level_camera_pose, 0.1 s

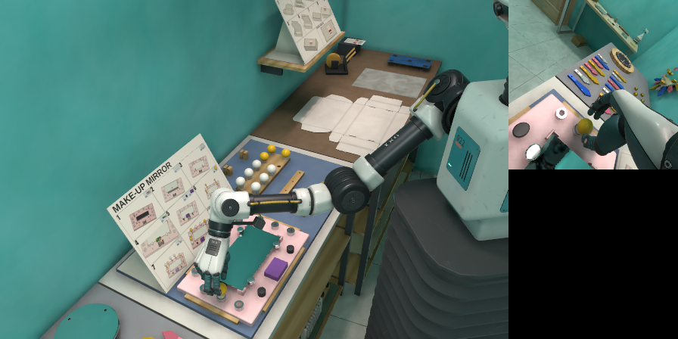R -121 922 732, 0 100 -1, -34 -1 -94, 35, tips 15 21 124, 24 71 126, 6 71 125, -10 41 59, -22 41 53. Base. Camera 1024, -2 60 80, 100 3 0
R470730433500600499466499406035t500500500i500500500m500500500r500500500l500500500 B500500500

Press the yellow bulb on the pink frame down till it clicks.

R470729433500600499466499406013t500512500i500488500m500489500r500499507l501499506
